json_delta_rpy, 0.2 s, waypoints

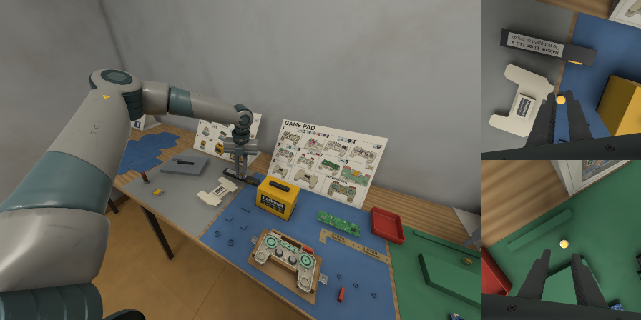R 609 -511 79, 0 1 -100, -74 -67 0, 35. L 644 236 100, 1 1 -100, 23 -97 -1, 17. Base. Camera 138 32 545, 77 31 -56, 38 -93 0

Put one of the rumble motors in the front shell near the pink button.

{"right": {"position": {"x": 4.3, "y": -9.2, "z": -11.5}, "rotation": {"roll": -0.5, "pitch": -0.4, "yaw": -0.8}}, "left": {"position": {"x": -94.5, "y": -62.7, "z": -1.2}, "rotation": {"roll": -0.6, "pitch": 0.7, "yaw": 6.3}, "grip": 0.12}, "base": {"forward": 0.0, "left": -0.3, "turn_left": 0.0}}
